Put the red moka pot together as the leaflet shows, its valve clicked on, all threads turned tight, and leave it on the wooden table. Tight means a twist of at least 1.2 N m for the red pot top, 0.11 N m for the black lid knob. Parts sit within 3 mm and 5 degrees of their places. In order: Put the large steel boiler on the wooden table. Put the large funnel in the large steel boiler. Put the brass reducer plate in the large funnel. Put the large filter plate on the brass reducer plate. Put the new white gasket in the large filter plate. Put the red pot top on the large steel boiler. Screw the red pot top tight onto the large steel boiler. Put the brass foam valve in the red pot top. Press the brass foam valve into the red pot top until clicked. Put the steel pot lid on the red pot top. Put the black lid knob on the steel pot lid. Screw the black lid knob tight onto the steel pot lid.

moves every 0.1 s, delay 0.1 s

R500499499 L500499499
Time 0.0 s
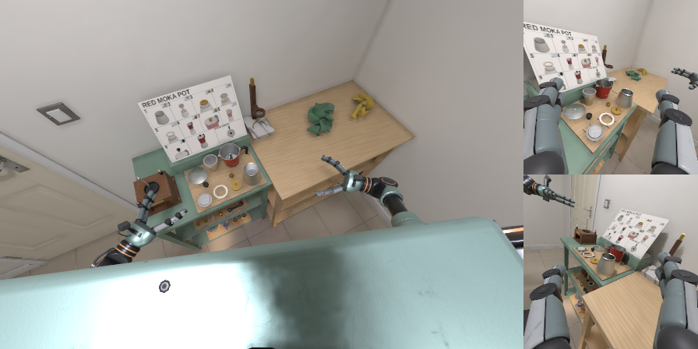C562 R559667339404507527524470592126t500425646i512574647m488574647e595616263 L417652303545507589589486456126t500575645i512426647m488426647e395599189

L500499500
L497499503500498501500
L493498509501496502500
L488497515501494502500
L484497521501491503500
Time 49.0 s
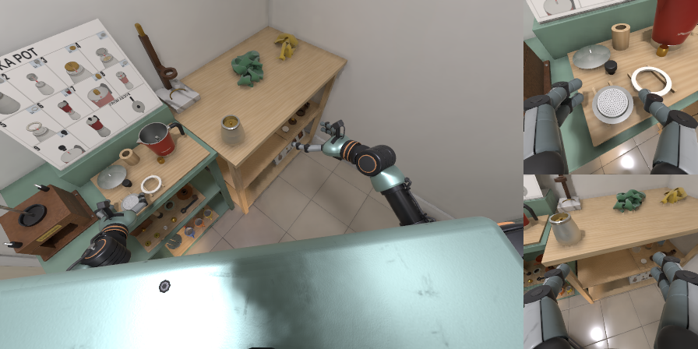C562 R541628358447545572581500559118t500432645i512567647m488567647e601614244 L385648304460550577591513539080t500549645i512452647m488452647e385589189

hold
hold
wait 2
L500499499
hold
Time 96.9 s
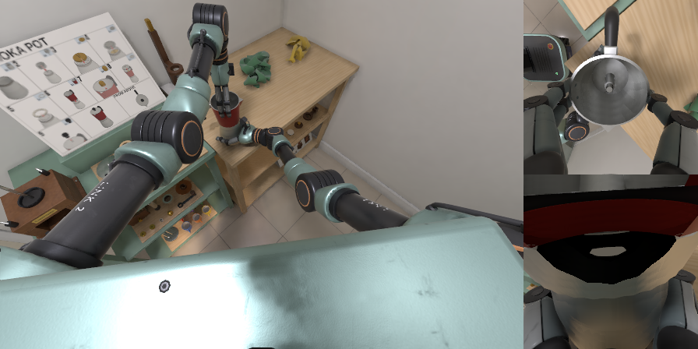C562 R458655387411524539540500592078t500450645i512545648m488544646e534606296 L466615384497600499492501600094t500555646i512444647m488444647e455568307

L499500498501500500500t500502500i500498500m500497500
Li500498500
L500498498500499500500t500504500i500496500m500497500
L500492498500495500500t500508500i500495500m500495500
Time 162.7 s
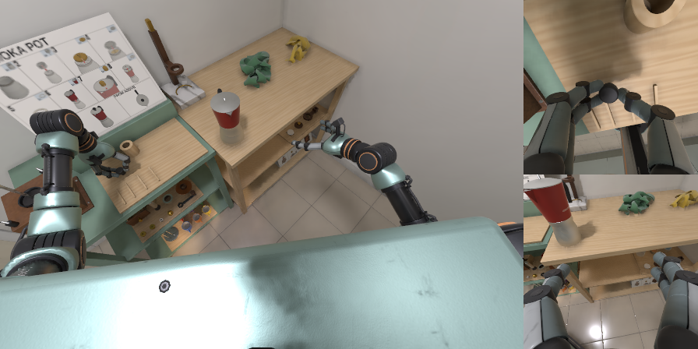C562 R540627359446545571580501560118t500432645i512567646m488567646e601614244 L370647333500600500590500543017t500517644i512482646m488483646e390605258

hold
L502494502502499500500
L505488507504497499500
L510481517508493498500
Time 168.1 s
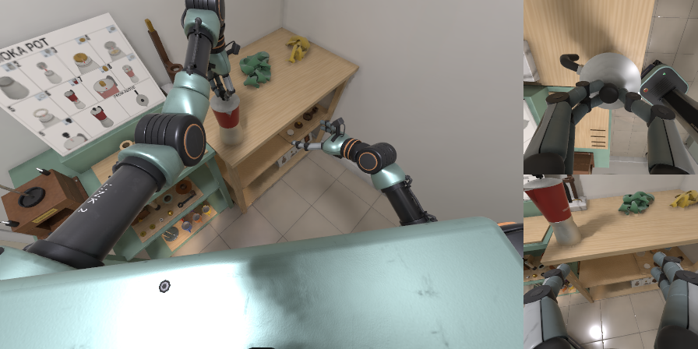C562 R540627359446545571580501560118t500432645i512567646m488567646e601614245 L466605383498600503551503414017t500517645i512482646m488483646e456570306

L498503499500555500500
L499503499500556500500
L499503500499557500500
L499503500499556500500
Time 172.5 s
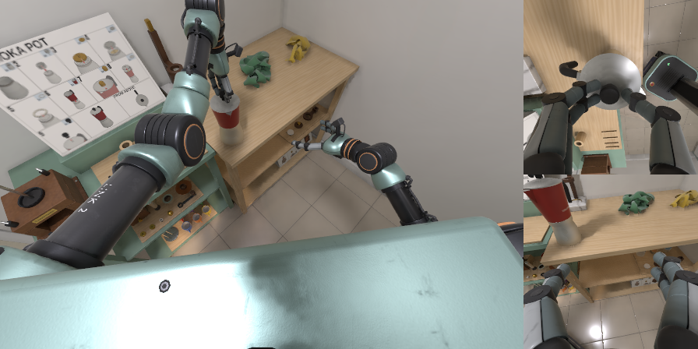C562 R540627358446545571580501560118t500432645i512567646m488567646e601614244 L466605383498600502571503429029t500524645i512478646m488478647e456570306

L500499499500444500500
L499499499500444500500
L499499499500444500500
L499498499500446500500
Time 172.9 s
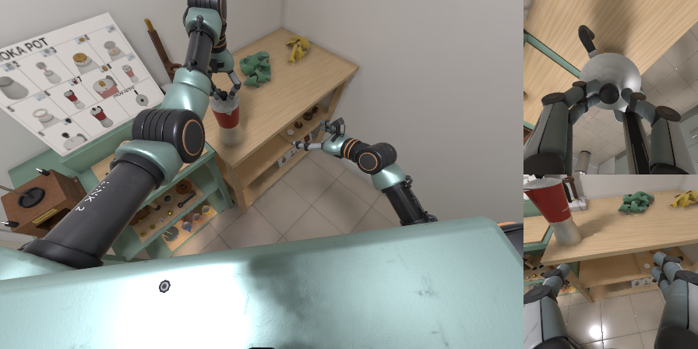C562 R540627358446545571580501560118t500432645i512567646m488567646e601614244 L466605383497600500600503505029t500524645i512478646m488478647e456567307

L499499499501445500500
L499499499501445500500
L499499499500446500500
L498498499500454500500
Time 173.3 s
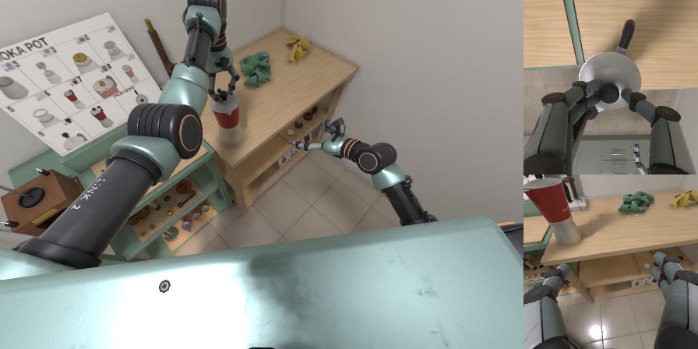C562 R540627358446545571580501560118t500432645i512567646m488567646e601614244 L466605383498600498572503570029t500524645i512478646m488478647e455565307

L498499499500465500500t500497501i500503501m500505500
L499499499500480500500t500496501i500504501m500506500
L499499498501493500500t500496500i500505500
Lt500499499i500501499m500501499
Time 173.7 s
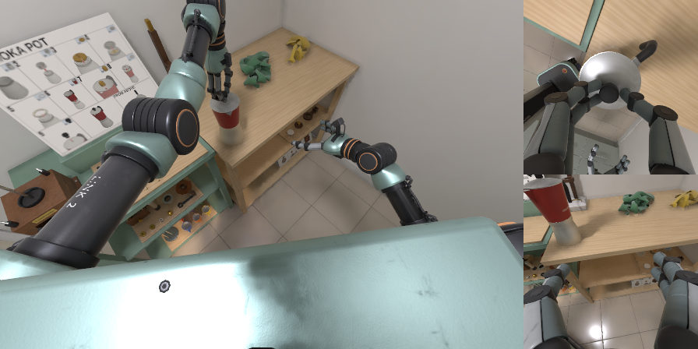C562 R540627358446545571580501560118t500432645i512567646m488567646e601614244 L466605384499600497536503593023t500521646i512480647m488481647e455563308

Lt500493497i500506497m500506497
Lt500484493i500512495m500512495
Lt500476489i500519493m500519493
Lt500474488i500520492m500520492
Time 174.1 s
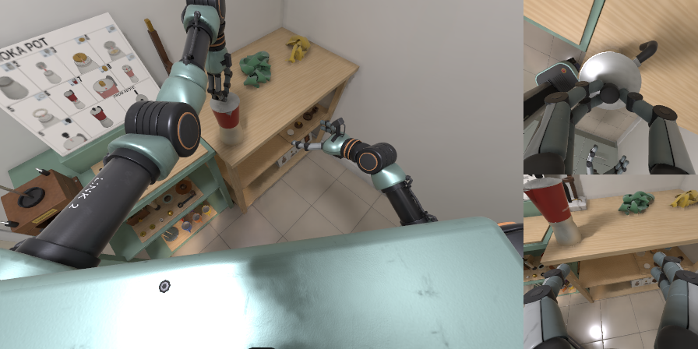C562 R540627358446545571580501560118t500432645i512567646m488567646e601614244 L466606383499600498536503593018t500518644i512482646m488484646e455564308

Lt500475488i500521492m500520492
hold
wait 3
L498499498
L498499497
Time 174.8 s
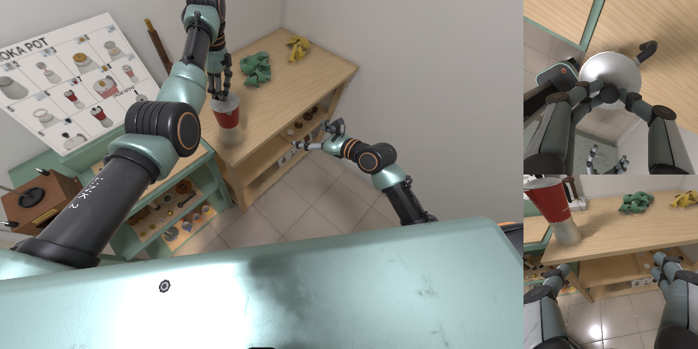C562 R540627358446545571580501560118t500432645i512567646m488567646e601614244 L466605383499600498536503593017t500518644i512482646m488484646e455564308

hold
hold
hold
L499499498500514500500
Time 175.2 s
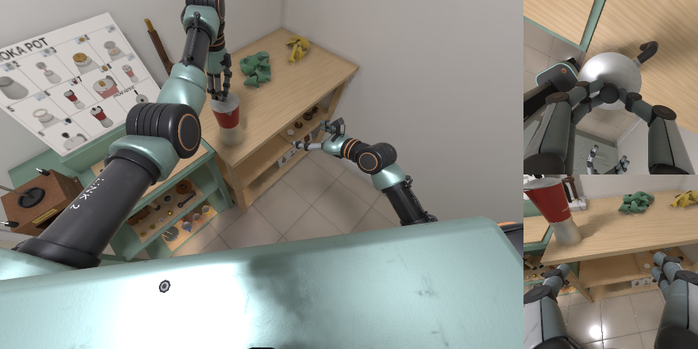C562 R540627358446545571580501560118t500432645i512567646m488567646e601614244 L466605383499600498536503593017t500518644i512482646m488484646e455565308

L499500498500529500500
L500501498500541500500
L500501498500550500500
L499501498500555500500
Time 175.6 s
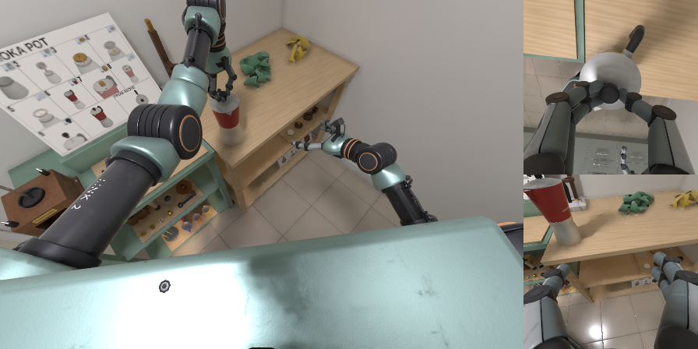C562 R540627358446545571580501560118t500432645i512567646m488567646e601614244 L466606383498600498574503567017t500518644i512482646m488484646e455565308

L499501498500555500500
L499501498499556500500
L499501498499555500500
L499501498500556499500
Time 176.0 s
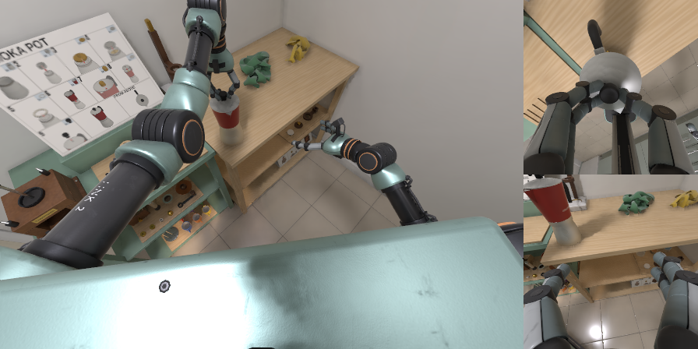C562 R540627359446545571580501560118t500432645i512567646m488567646e601614244 L466606383497600500600503491017t500518644i512482646m488484646e456567307

L499501498500556499500
L499501498500555500500
L499501498500555500500
L499501498500555500500
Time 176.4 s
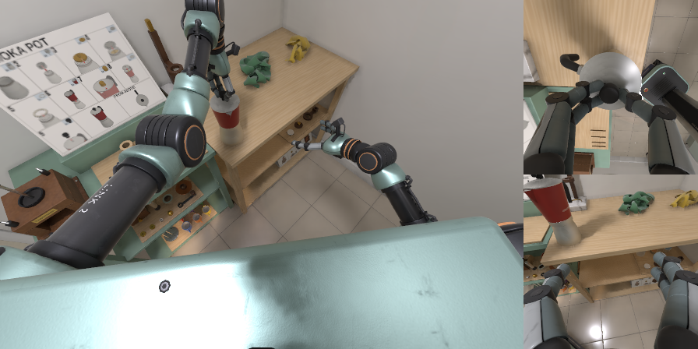C562 R540627359446545571580501560118t500432645i512567646m488567646e601614244 L466606383499600503551503414017t500518644i512482646m488484646e456571306

L498501498500555500500
L499501498499555500500
L499501498499555500500
L499501499500556500500
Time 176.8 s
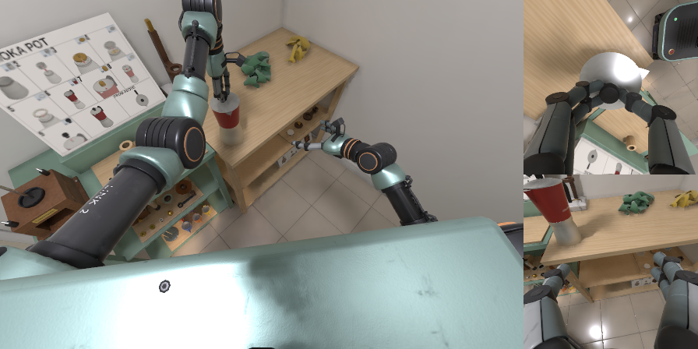C562 R540627358446545571580501560118t500432645i512567646m488567646e601614244 L465606383500600503482503402017t500518644i512482646m488484646e455571306

L499501499500555500500
L499501499500555500500
L499501499499555500500
L499501499499555500500
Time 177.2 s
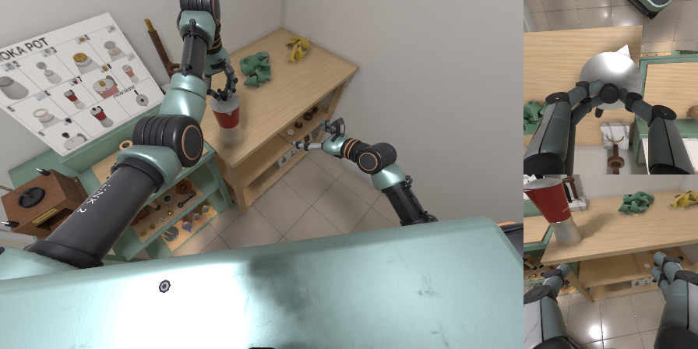C562 R540627358446545571580501560118t500432645i512567646m488567646e601614244 L465606383502600502416503446017t500518644i512482646m488484646e455571306

L499501498500556500500
L499501498500556500500
L499501498500554500500
L500501499500556500500
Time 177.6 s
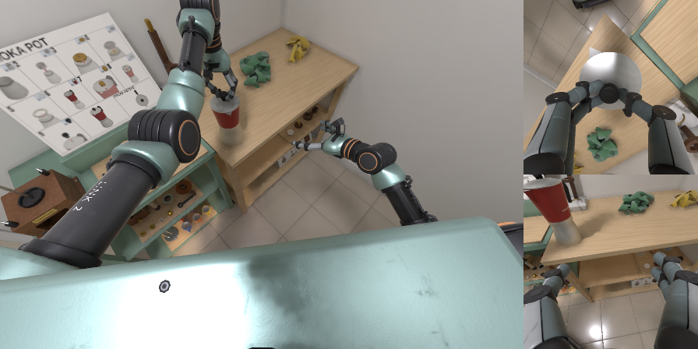C562 R540627358446545571580501560118t500432645i512567646m488567646e601614244 L465606383503600499406503535017t500518644i512482646m488484646e454567307

L500501499500555500500
L499501498500554500500
L499501498500554500500
L500501498500546500500
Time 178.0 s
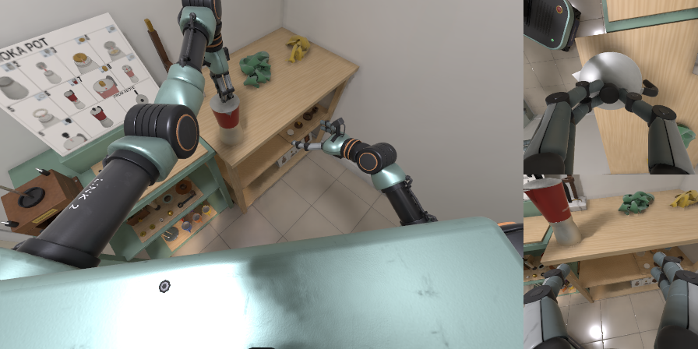C562 R540627358446545571580501560118t500432645i512567646m488567646e601614244 L465606383502600498453503588017t500518644i512482646m488484646e453565308

L499501498500536500500t500481492i500516494m500515494
L499501499500520500500t500493498i500506499m500505499
L499501499500507500500t500501500i500499500m500499500
Lt500502500i500498500m500498500
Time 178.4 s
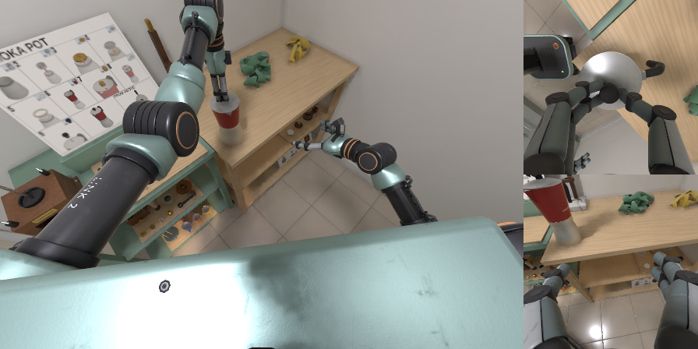C562 R540627359446545571580501560118t500432645i512567646m488567646e601614244 L466606384500600497495503600020t500519645i512481646m488483646e454564308

hold
hold
L498499498500497500500t500501500i500499500m500499500
L498497498501486500500t500501500
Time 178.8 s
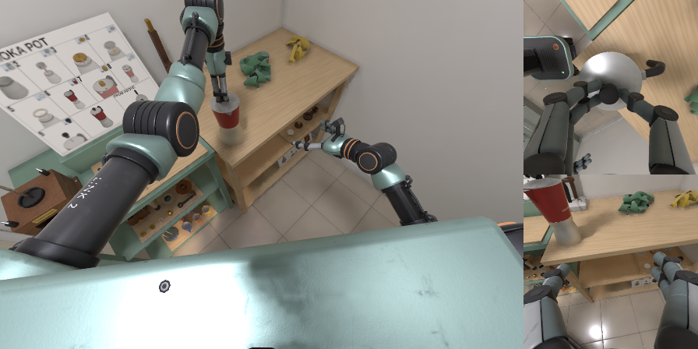C562 R540627358446545571580501560118t500432645i512567646m488567646e601614244 L466606383500600497494503600023t500521645i512479646m488481646e454564308

L499496498501472500500t500501500
L499497498500458500500
L499498498500449500500m500498500
L498499498500445500500t500501500
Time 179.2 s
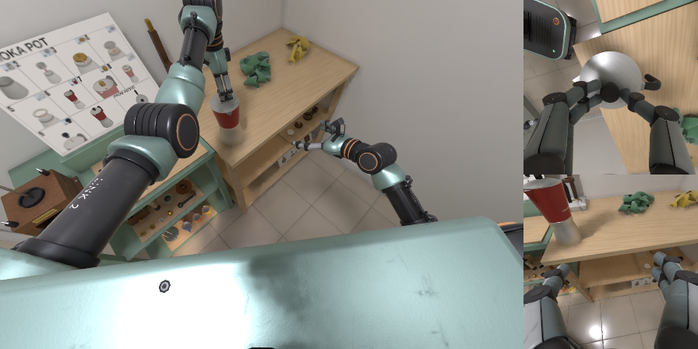C562 R540627358446545571580501560118t500432645i512567646m488567646e601614244 L466605383501600498441503581025t500521645i512479646m488480646e454565308

L498500498500445500500m500498500
L498499498500445500500
L499499497500445500500i500499500m500499500
L499499497500444500500t500501500
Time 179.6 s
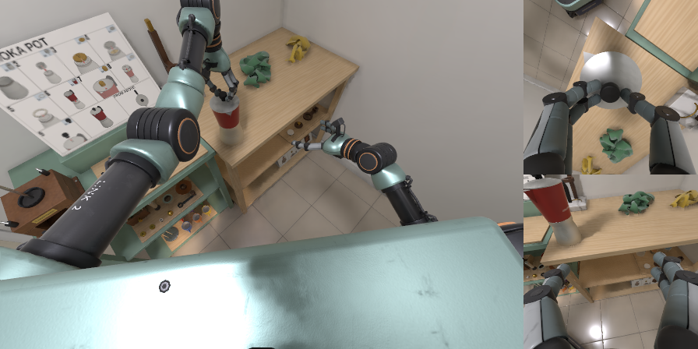C562 R540627358446545571580501560118t500432645i512567646m488567646e601614244 L465606383502600500401502512027t500522645i512479646m488478646e454568307

L499499498500444500500m500499500
L499499498500445500500
L499499497500445500500
L499499497500445500500t500501501
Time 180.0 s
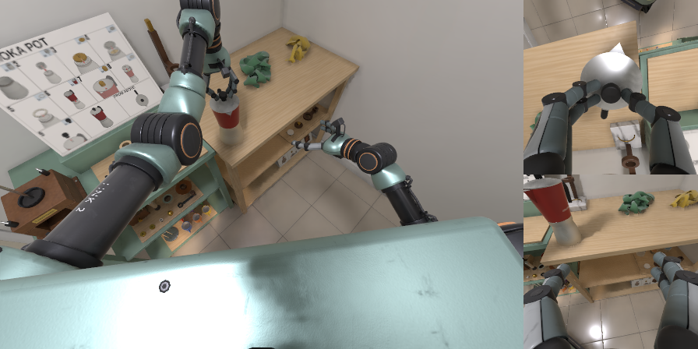C562 R540627358446545571580501560118t500432645i512567646m488567646e601614244 L465606383502600501424502435028t500523645i512478646m488478646e455570306

L500499498501445500500
L500499498501445500500
L500499498500445500500
L500499498500444500500
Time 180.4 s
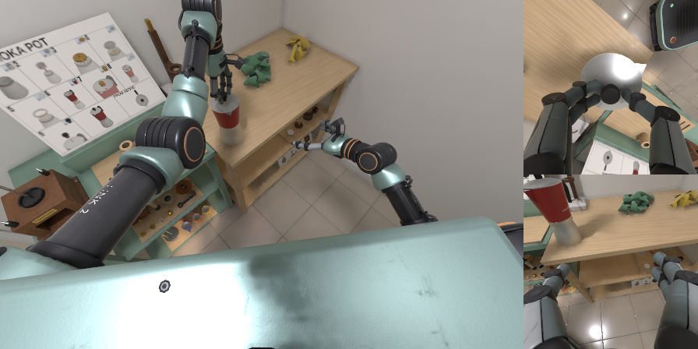C562 R540627358446545571580501560118t500432645i512567646m488567646e601614244 L465606383500600503486503401029t500524646i512478646m488478646e455571306

L500499499500445500500
L500499499500445500500
L500499499501445500500
L500499499501446500500
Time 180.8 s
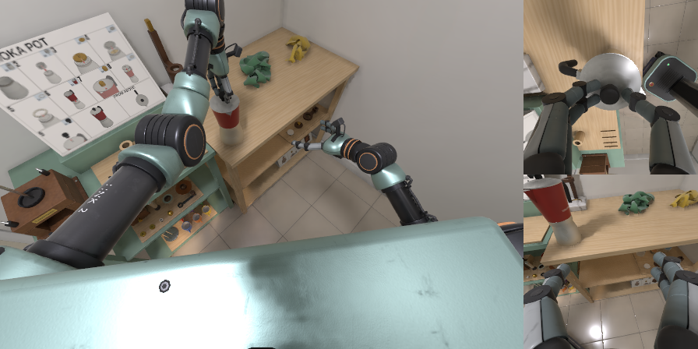C562 R540627358446545571580501560118t500432645i512567646m488567646e601614244 L466606383498600502564503424029t500524646i512478646m488478646e456570306

L499499499500446500500
L499498499500445500500
L499499499501444500500
L499499499501444500500
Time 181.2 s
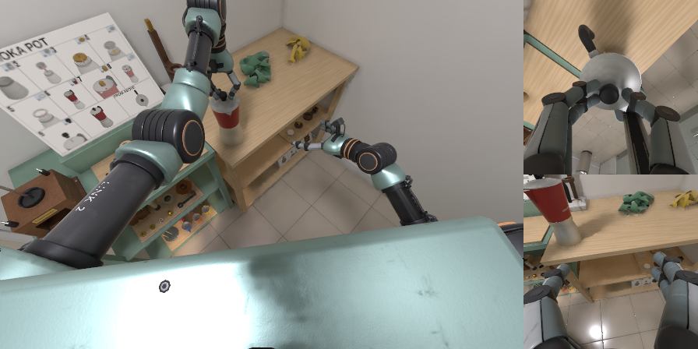C562 R540627358446545571580501560118t500432645i512567646m488567646e601614244 L466606383497600500600503505029t500524646i512478646m488478646e456567307

L499499499500445500500
L499499499500445500500
L499499499500446500500
L498499499501454500500
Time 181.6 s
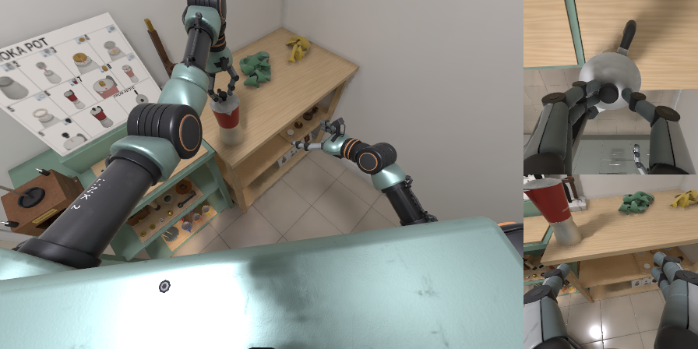C562 R540627358446545571580501560118t500432645i512567646m488567646e601614244 L466606383498600497565503576029t500524646i512478646m488478646e455564308

L498499499501464500500t500495500i500504500m500503500
L499499498500480500500m500504500
Lt500494500i500504500m500504500
L499499498500499499500t500496500i500504500m500504500
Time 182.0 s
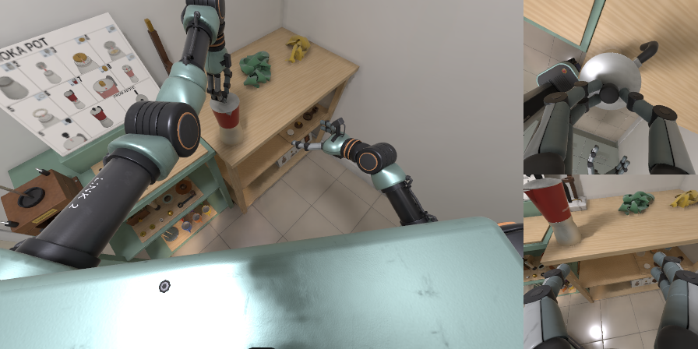C562 R540627358446545571580501560118t500432645i512567646m488567646e601614244 L466606383498600497536503593023t500520646i512480647m488480646e455564308

Lt500495498i500503499m500502499
Lt500487494i500510496m500509497
Lt500479490i500516493m500515494
Li500516494
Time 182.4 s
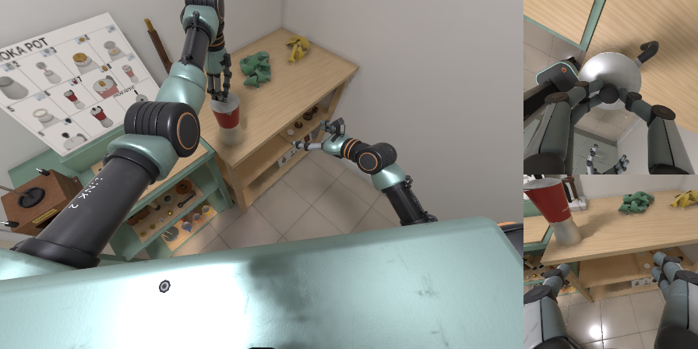C562 R540627358446545571580501560118t500432645i512567646m488567646e601614244 L466606383499600497536503593019t500518645i512481646m488482646e454564308

Lt500482492i500515495m500513495
Li500514495
hold
L499499498500502500500
L499500498500514500500
L500500498501528500500
L500501498501541500500
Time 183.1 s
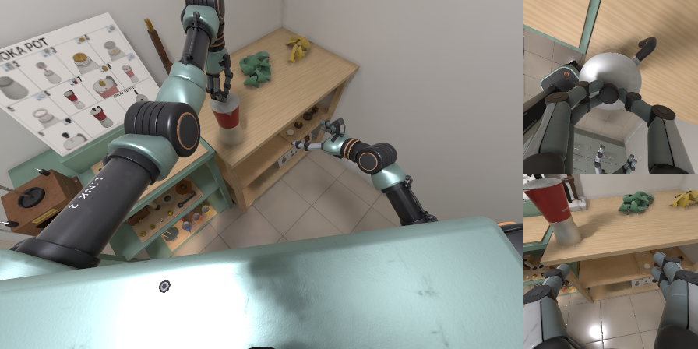C562 R540627358446545571580501560118t500432645i512567646m488567646e601614244 L466606383499600498554503584018t500517645i512482646m488483646e455565308

L499502498500550500500
L499502498500554500500t500481491i500516494m500514495
L499501498500556500500t500478490i500518493m500516494
L498501498500555500500t500476488i500520492m500518493
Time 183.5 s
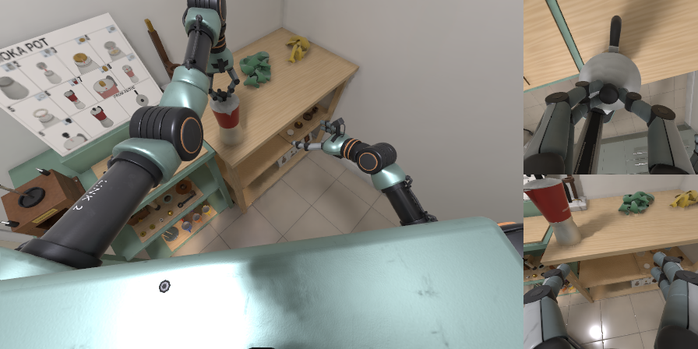C562 R540627359446545571580501560118t500432645i512567646m488567646e601614244 L466606383497600500598503522018t500517645i512482646m488483645e455567307

L498501498500556500500t500475487i500521491m500519492
L499501498500556500500
L499501498500556500500
L499501498500556500500
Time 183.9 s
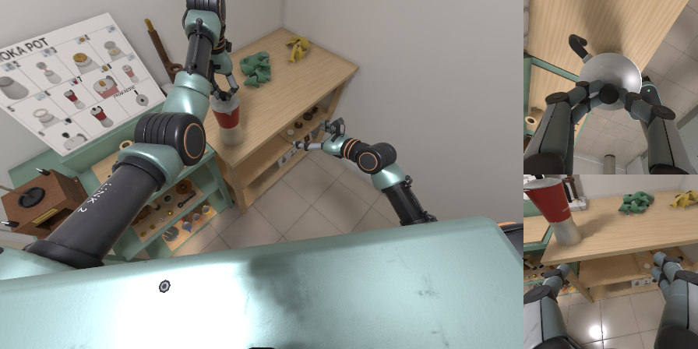C562 R540627359446545571580501560118t500432645i512567646m488567646e601614244 L466606383498600502582503443017t500517644i512482646m488483645e456570306

L498501498499555500500
L498501498499554500500
L499501499500555500500
L499501499500556500500
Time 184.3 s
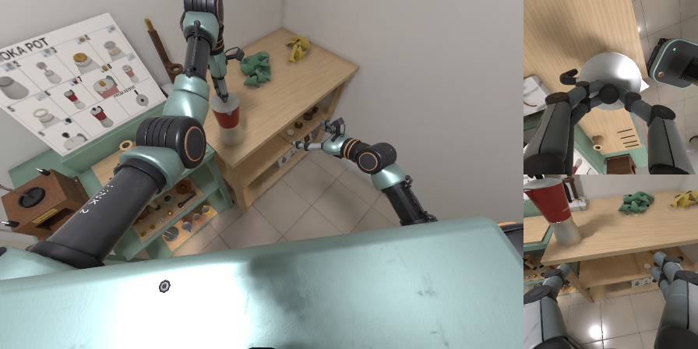C562 R540627359446545571580501560118t500432645i512567646m488567646e601614244 L465606383499600503514503401017t500517644i512482646m488483645e456571306

L499501499500556500500
L499501499499556500500
L499501499499556500500
L499501499500555499500
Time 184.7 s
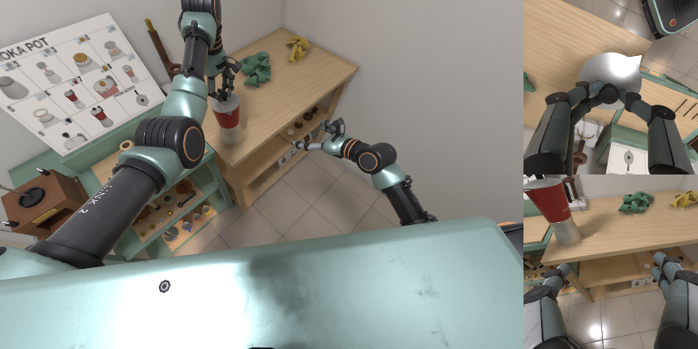C562 R540627359446545571580501560118t500432645i512567646m488567646e601614244 L465606383501600502437503423017t500517644i512482646m488483645e455571306

L500501499500556499500
L500501499500556500500
L500501499500556501500
L500501499499556500500
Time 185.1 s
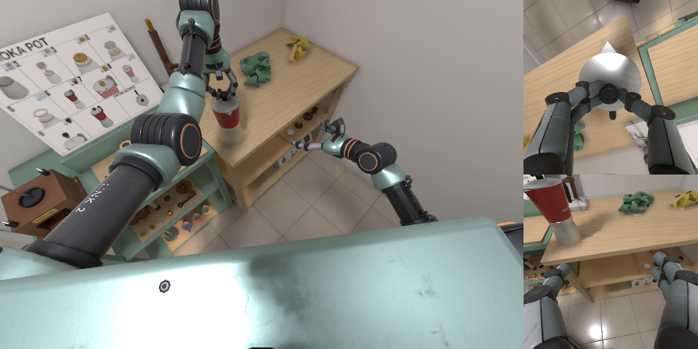C562 R540627358446545571580501560118t500432645i512567646m488567646e601614244 L465606383503600501400503495017t500517644i512482646m488483645e454569307

L500501499499555500500
L501501498500554500500
L501501498500555500500
L500501498500555500500
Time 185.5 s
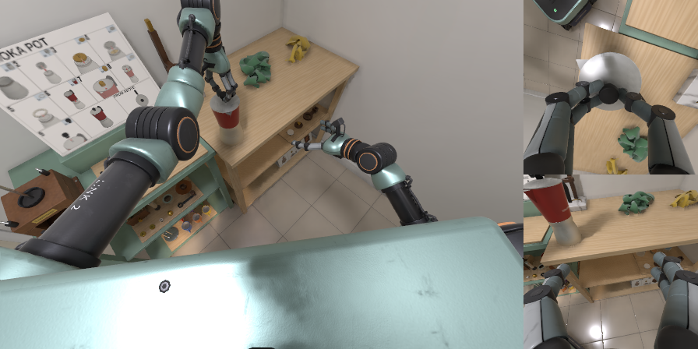C562 R540627358446545571580501560118t500432645i512567646m488567646e601614244 L465606384502600498429503570017t500517644i512482646m488483645e454566308

L500501498500553500500
L500501498500545500500
L500501498500536500500t500481492i500516494m500514495
L499501497500521500500t500493498i500506499m500505499
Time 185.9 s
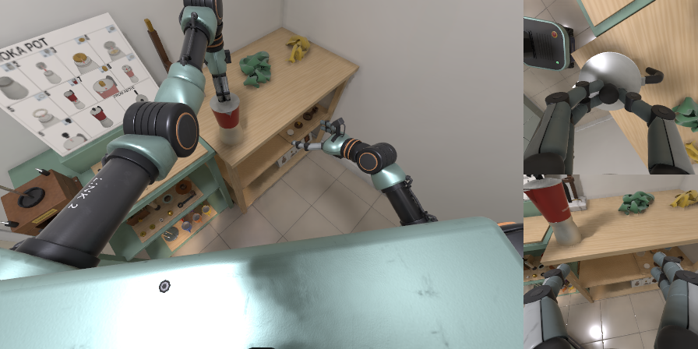C562 R540627358446545571580501560118t500432645i512567646m488567646e601614244 L466606384500600497488503599017t500517644i512482646m488483645e454564308

L499500497t500501500i500499500m500499500
Lt500501500i500498500m500498500
hold
hold
L499500498500498500500t500501499i500498500m500498500
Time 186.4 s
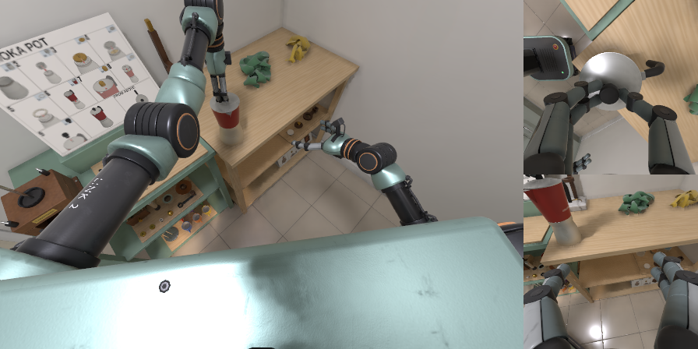C562 R540627358446545571580501560118t500432645i512567646m488567646e601614244 L466606383500600497495503600022t500520645i512480646m488481646e454565308

L499499498500487500500
L499497498500473500500
L498497499500459500500i500501500m500501500
L498498499500451500500i500501500m500501500
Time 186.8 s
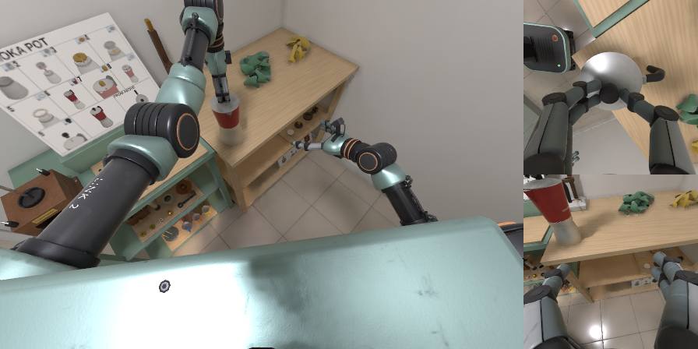C562 R540627358446545571580501560118t500432645i512567646m488567646e601614244 L466606383501600497475503597025t500521644i512479646m488479646e454565308

L498499498500448500500t500501500
L499499497501447500500m500499500
L499499498501446500500m500499500
L499499498500447500500t500501500i500499500
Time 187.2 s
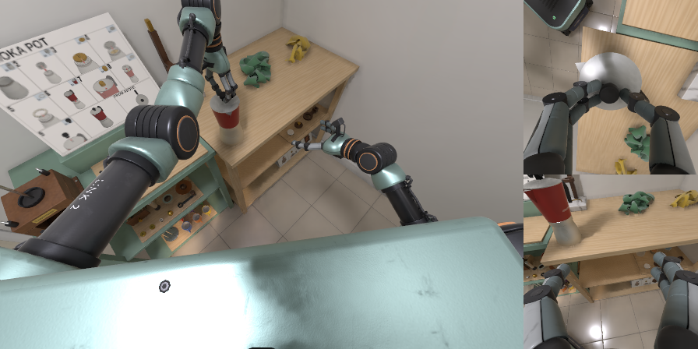C562 R540627358446545571580501560118t500432645i512567646m488567646e601614244 L465606383502600499410502543025t500521644i512479646m488480646e454568307

L498499497500447500500t500501501m500499501
L498499497500448500500t500501501
L499499498500455499500t500501501i500499501m500499501
L500499498500467500500t500497500i500503500m500503500
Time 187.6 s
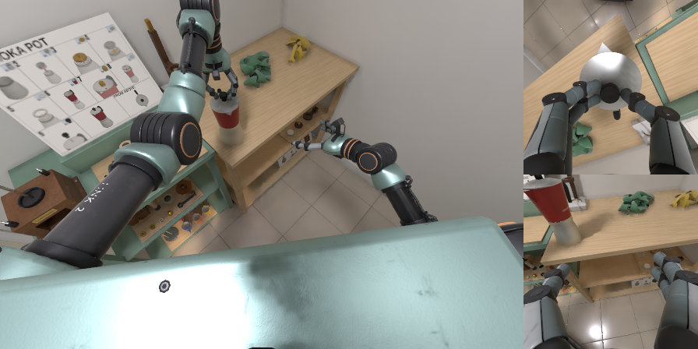C562 R540627358446545571580501560118t500432645i512567646m488567646e601614244 L465606383502600501405502468027t500523645i512479646m488478646e454570306

L499499498500481500500t500496500i500504500m500505500
L499499498500493500500t500496500i500505500m500505500
Lt500501500i500504500m500505500
Lt500495499i500503499m500504499
